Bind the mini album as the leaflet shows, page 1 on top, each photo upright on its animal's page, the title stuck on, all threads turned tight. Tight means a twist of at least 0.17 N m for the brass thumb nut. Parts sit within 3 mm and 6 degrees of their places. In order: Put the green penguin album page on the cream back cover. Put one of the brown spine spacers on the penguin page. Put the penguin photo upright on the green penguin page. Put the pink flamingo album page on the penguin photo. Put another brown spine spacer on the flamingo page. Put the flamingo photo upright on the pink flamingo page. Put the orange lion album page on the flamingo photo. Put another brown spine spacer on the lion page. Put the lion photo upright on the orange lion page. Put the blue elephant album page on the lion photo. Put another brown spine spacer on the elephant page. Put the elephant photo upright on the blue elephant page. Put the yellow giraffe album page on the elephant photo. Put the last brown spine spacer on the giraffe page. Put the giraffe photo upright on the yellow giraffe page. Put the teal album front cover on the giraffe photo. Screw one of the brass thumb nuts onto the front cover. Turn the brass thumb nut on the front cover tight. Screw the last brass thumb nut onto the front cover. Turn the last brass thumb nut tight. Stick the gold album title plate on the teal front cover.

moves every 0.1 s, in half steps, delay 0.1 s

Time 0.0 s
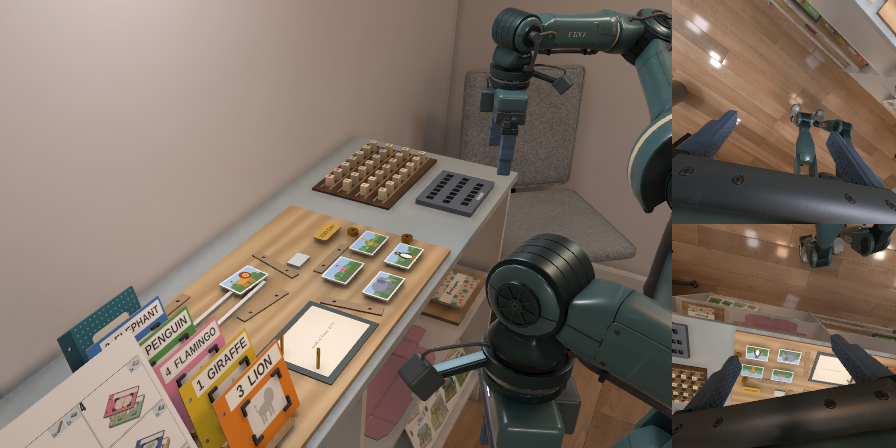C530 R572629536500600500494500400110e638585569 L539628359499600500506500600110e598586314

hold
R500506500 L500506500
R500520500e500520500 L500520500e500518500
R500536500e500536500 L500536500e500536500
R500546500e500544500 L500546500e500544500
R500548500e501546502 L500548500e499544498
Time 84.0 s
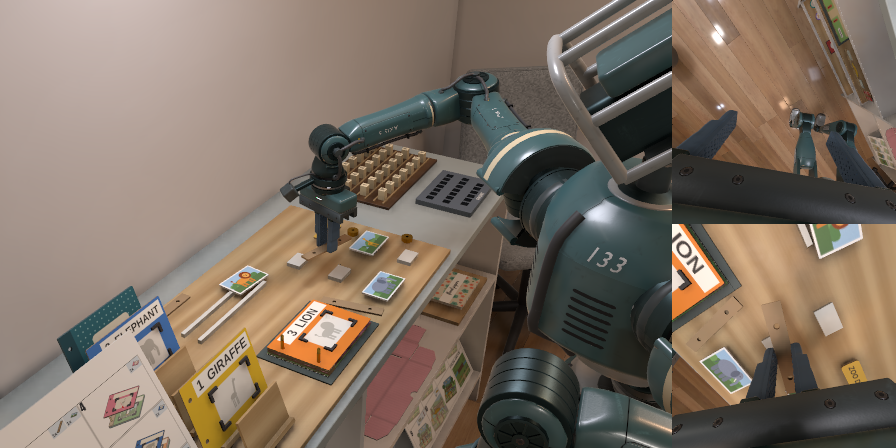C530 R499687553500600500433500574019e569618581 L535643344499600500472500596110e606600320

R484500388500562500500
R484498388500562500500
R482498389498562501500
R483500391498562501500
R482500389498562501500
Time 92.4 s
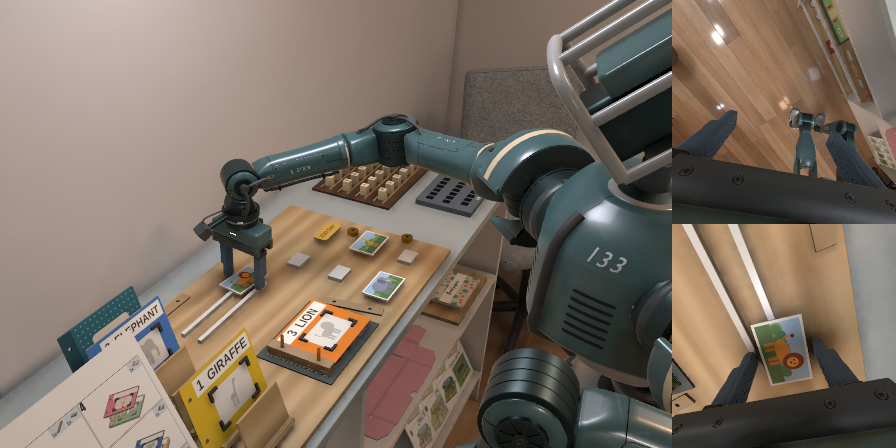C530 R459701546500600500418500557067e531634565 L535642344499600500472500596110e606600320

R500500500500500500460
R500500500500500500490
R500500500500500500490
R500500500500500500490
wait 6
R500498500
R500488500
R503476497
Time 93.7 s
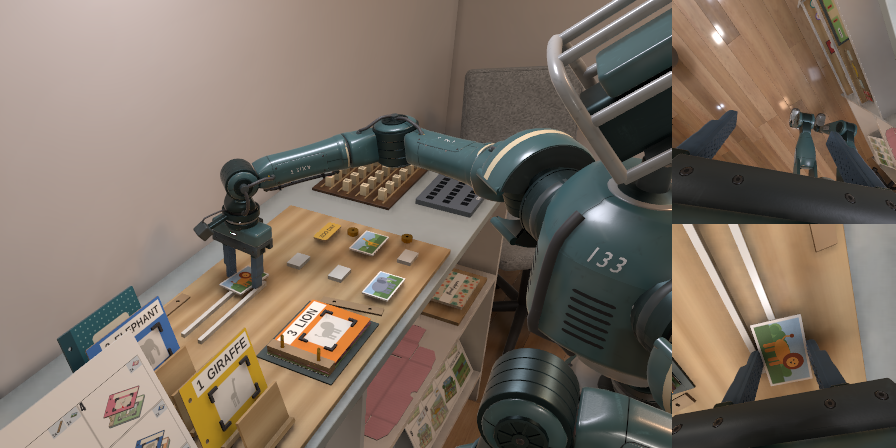C530 R459701546500600500418500557054e531634565 L535642344499600500472500596110e606600320

R518466483
R538464463500496500500
R560478438500494500500
R580492420500494500500
R589500414498494499500
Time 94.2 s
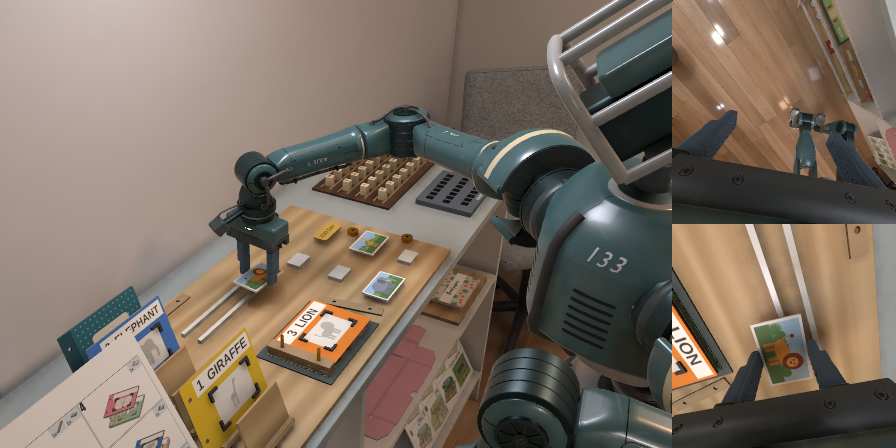C530 R469694536499600501416499554054e536631569 L535642344499600500472500596110e606600320

R589500414498492499500
R589500414499492498500
R587500414499494498500
R577504425498494499500
R560508440499494498500
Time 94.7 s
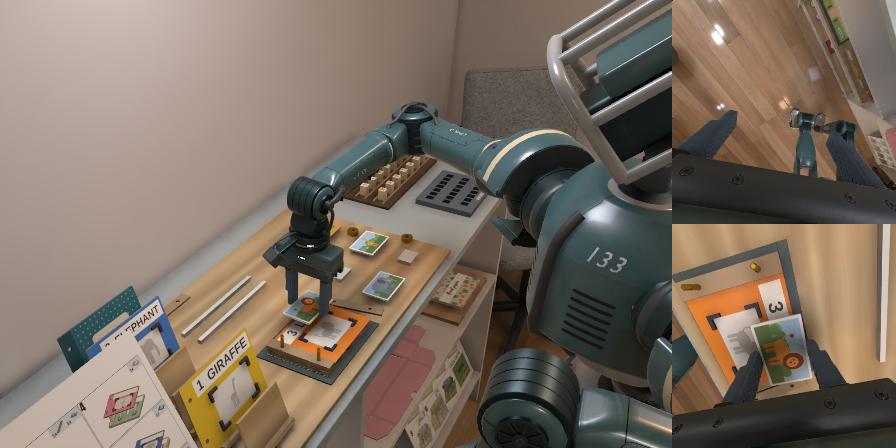C530 R493693512499600501413499548054e540631571 L535643344499600500472500596110e606600320

R537514461
R516520483
R505516497498500499500
hold
hold
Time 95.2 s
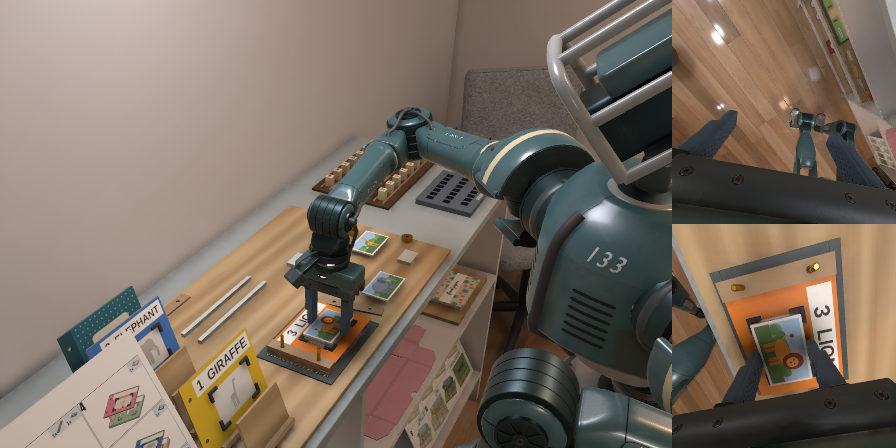C530 R500697506500600500412500547054e538633570 L535642344499600500472500596110e606600320

hold
R500502500
R500504500502500501500
R500506500
R499506498
R500506500
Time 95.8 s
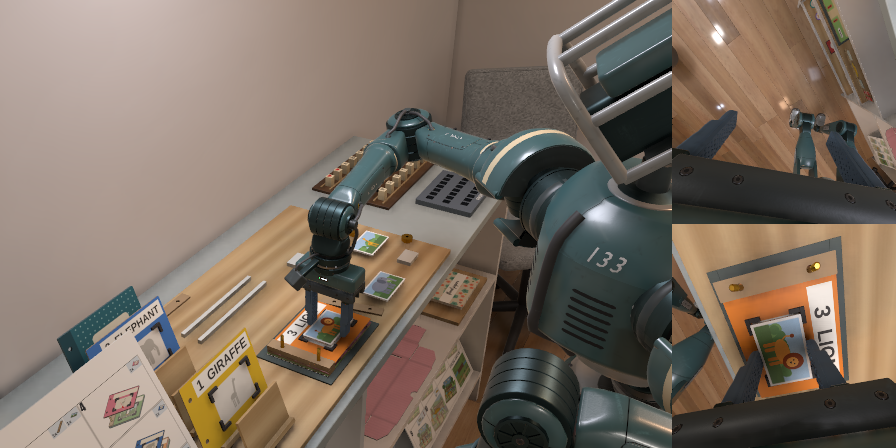C530 R500698506499600501412499547054e538633570 L535642344499600500472500596110e606600320

R500506500
R500504500
R500504500
hold
hold
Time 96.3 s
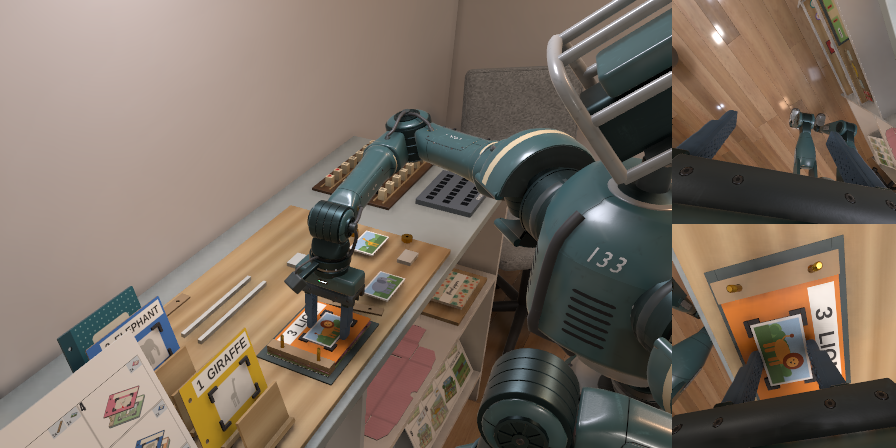C530 R500699505499600501412499547054e538633570 L535642344499600500472500596110e606600320

R500500500500500500512
hold
hold
hold
hold
R500488500
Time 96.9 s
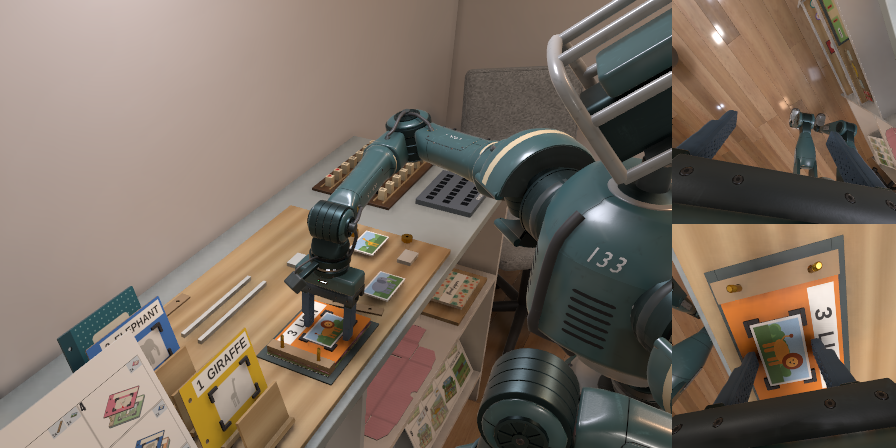C530 R500699505500600501412499547065e538633570 L535642344499600500472500596110e606600320

R498472501
R489452499491504505500
R476440496480512512500
R458452497465520518500
R443470495452526523500
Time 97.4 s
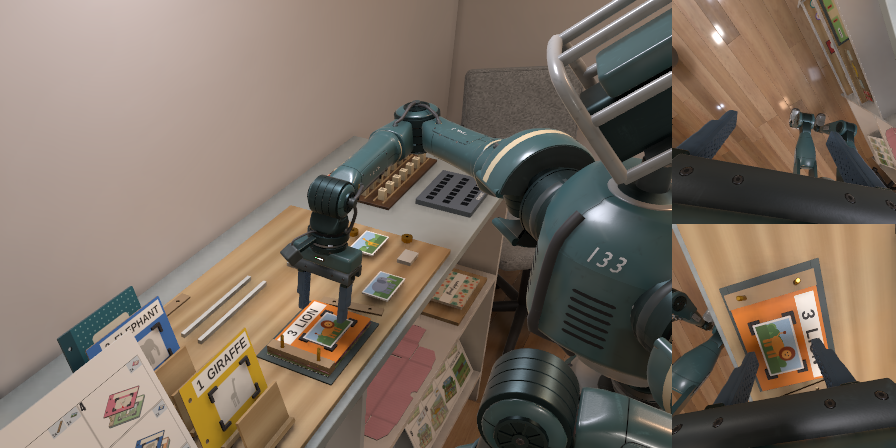C530 R497688505493599490415499552066e541630572 L535642344499600500472500596110e606600320

R437480496448530529500
R435482497446530529500
R433480497445528527500
R432478500447526527464
R436480501453520525500
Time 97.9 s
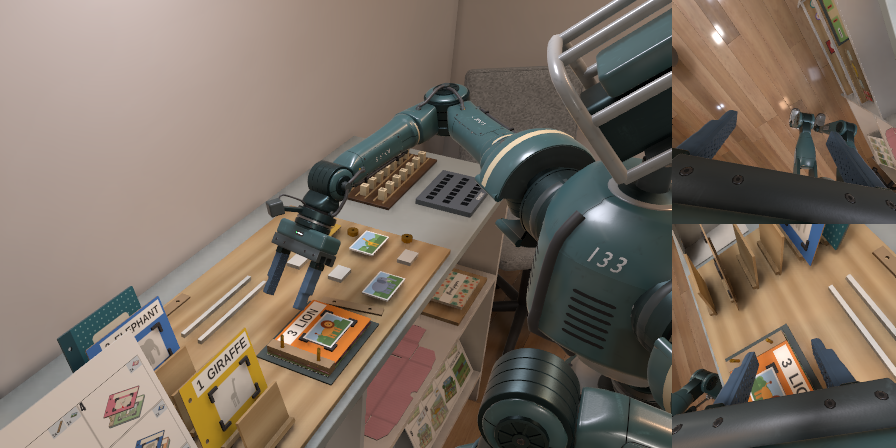C530 R479682504462578451430511571066e555623578 L535642344499600500472500596110e606600320

R441482504458514522500
R443482505462510519500
R450484505469506515500
R454488504476500511500
R457488501478496510500
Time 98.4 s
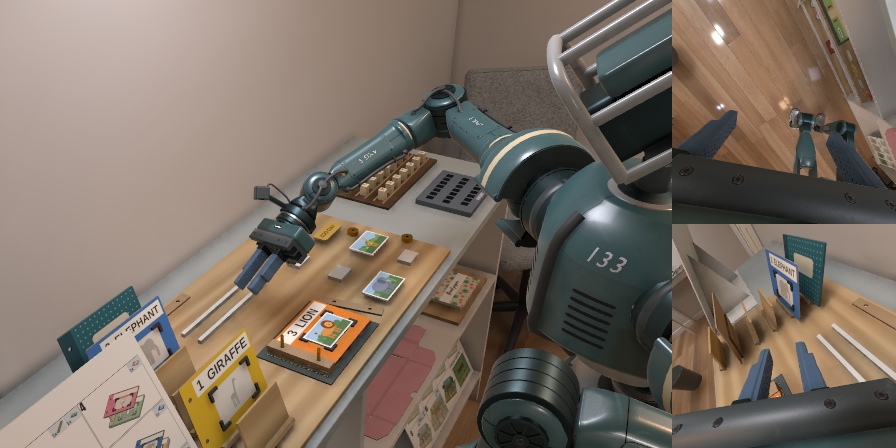C530 R464677505445549432434525571030e555624578 L535642344499600500472500596110e606600320

R457486501478496510500
R457484501478496510500
R444484501475488513500
R427480497471478516500e426536462
R419482491471476516500e413542447
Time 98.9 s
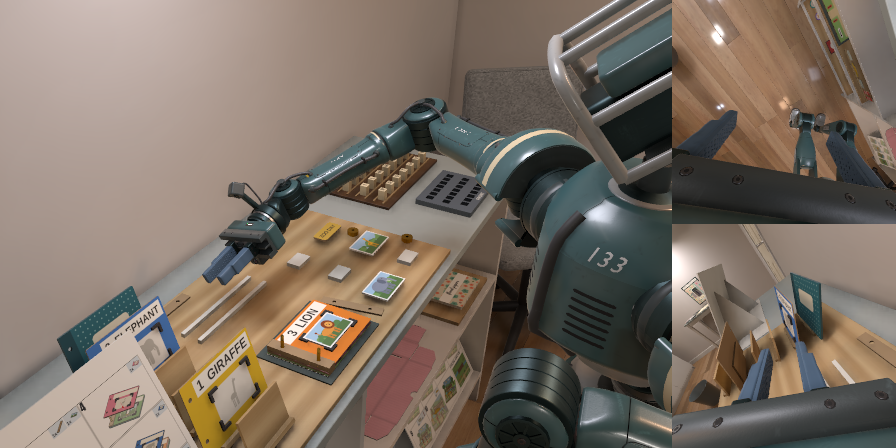C530 R449673505448526419426533558030e546630575 L535642344499600500472500596110e606600320

R429496474478482512500e420544441
R445516459485490506500e432542442
R465518462493496504500
R483516476
R495508489
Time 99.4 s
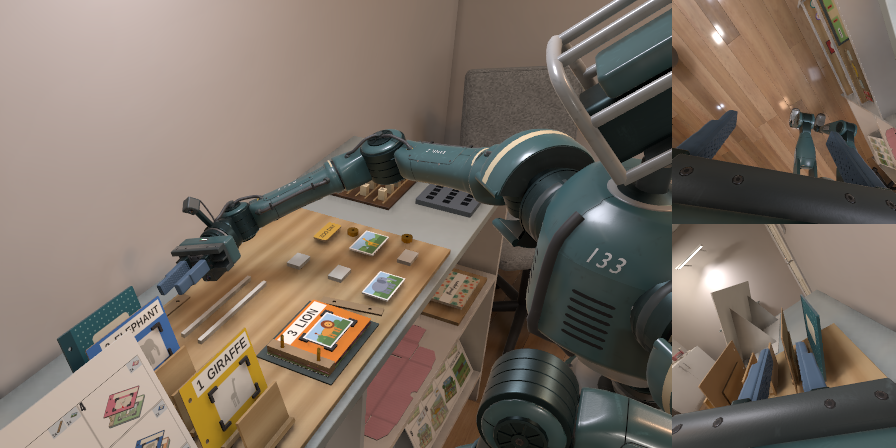C530 R434674497458508410416534543030e527640560 L535643344499600500472500596110e606600320

hold
hold
hold
R498500492
R495500481
R490500470
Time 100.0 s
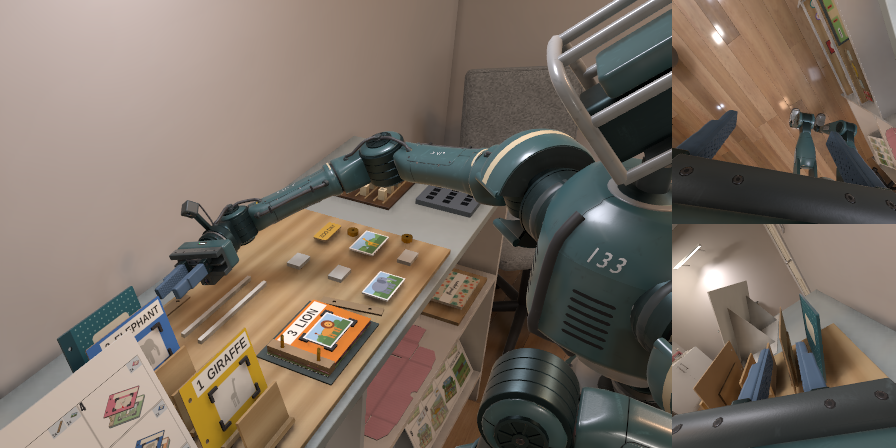C530 R434675496457509410417534543030e526641559 L535642344499600500472500596110e606600320

R487502466
R485502469
R490502478
R495502489
hold
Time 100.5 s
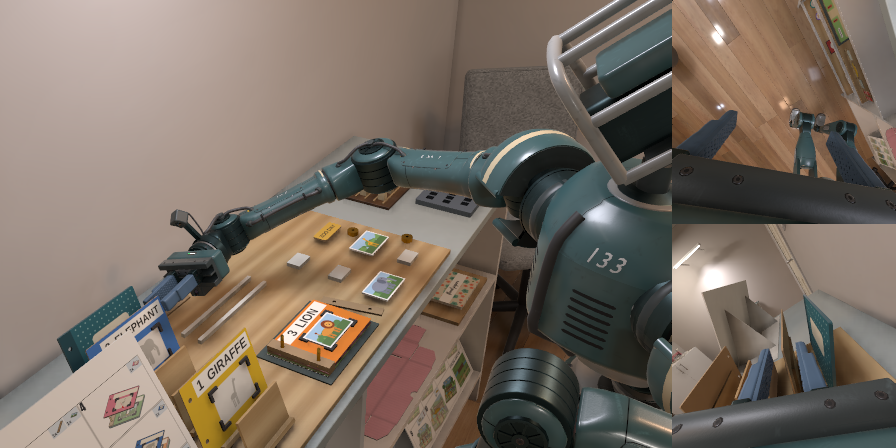C530 R431675488457509410416534543030e522643555 L535643344499600500472500596110e606600320

hold
R500500500500500500470
hold
hold
hold
hold
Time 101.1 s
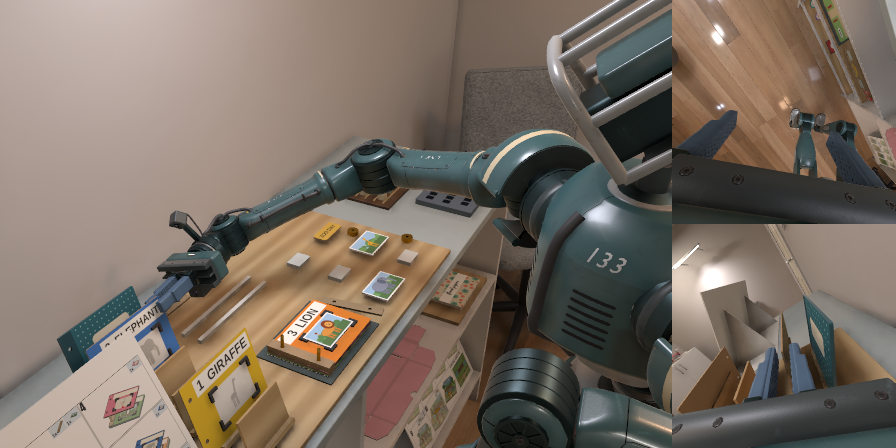C530 R431675487457509410416534543011e522643555 L535642344499600500472500596110e606600320

hold
hold
hold
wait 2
R499488502
R496476507
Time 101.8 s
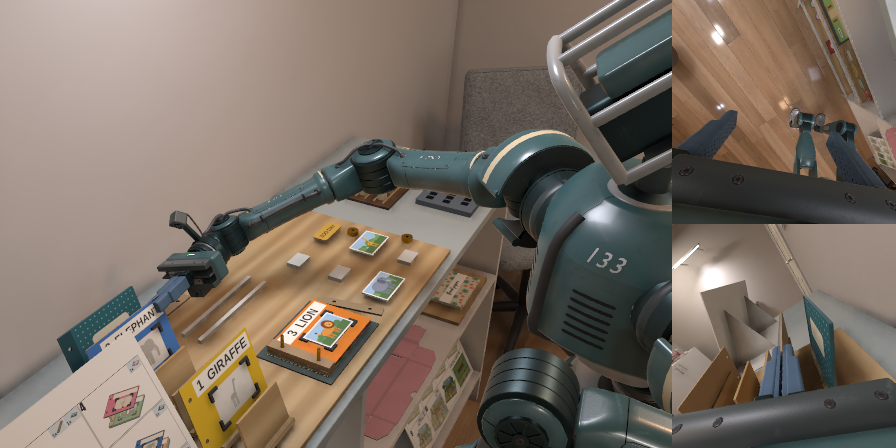C530 R431675487457509410416534543001e522643555 L535642344499600500472500596110e606600320

R497460519
R502450539
R518454566
R535464590
R547476603500500500500
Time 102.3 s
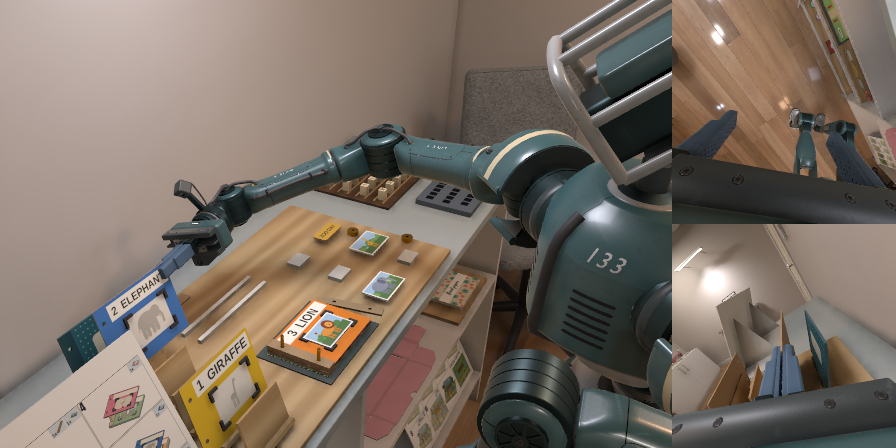C530 R433664499457509410417534544001e526637560 L535643344499600500472500596110e606600320

R552488606
R556496601498498494500
R559500588498496486500
R563508556495490468500
R566516523493484450500
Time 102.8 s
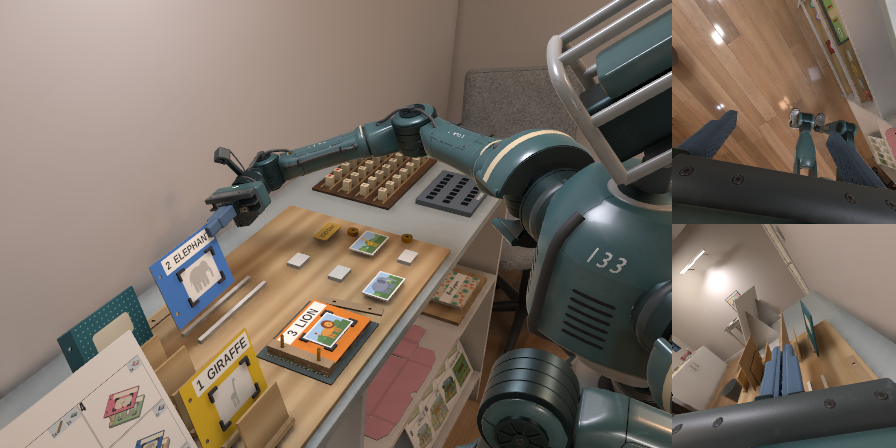C530 R448662526459512409419541542001e541631572 L535642344499600500472500596110e606600320

R565518503493482442500
R562520493494484439500
R566520490494486439500
R570520489492490438500
R575522488490502439500
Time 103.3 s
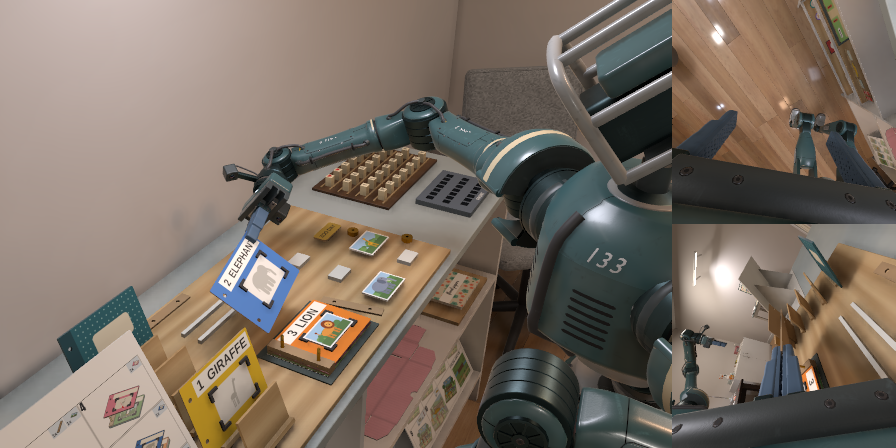C530 R467667526483522404449582527001e546629575 L535643344499600500472500596110e606600320

R580524489489514443500
R582524490490528449500
R580528491492538456500e594464524
R569534494495536466500
R550540495498528476500
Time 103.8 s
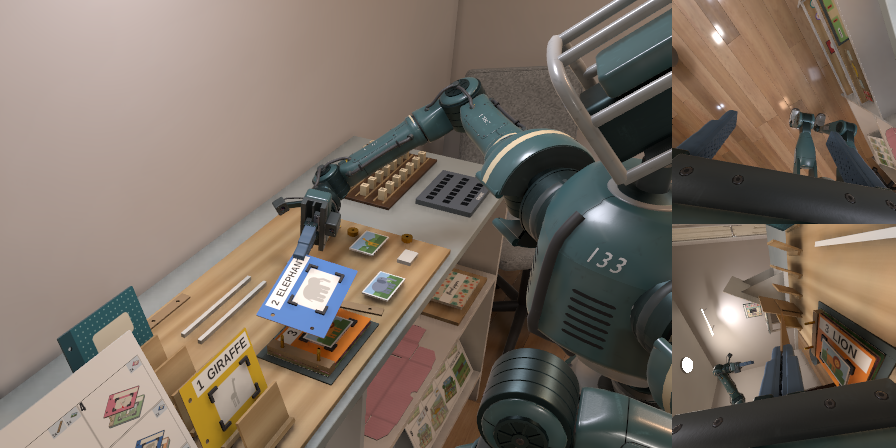C530 R488674523472522407500597523001e564621580 L535642344499600500472500596110e606600320

R528540497498516486500
R510530499
R502516501
R500504500502500499500
hold
